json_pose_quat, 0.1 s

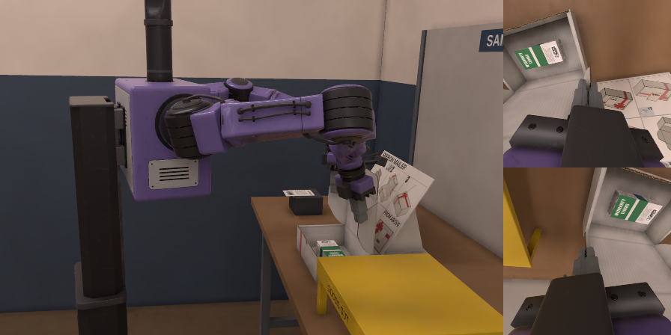R 542 -150 195, 31 5 -95, -16 99 0, 2. L 619 106 195, 1 -1 -100, 62 79 0, 6. Base. Camera -151 -1120 603, 36 90 -24, 93 -36 2
{"right": {"position": [0.542, -0.150, 0.195], "rotation": [0.158, -0.082, 0.984, 0.013], "gripper": 0.002}, "left": {"position": [0.619, 0.106, 0.195], "rotation": [0.006, 0.326, 0.946, -0.003], "gripper": 0.006}, "base": [0.000, 0.000, 0.000]}

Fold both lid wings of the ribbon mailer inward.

{"right": {"position": [0.540, -0.137, 0.193], "rotation": [0.166, 0.015, 0.986, -0.004], "gripper": 0.000}, "left": {"position": [0.613, 0.099, 0.195], "rotation": [0.013, 0.227, 0.974, -0.002], "gripper": 0.000}}
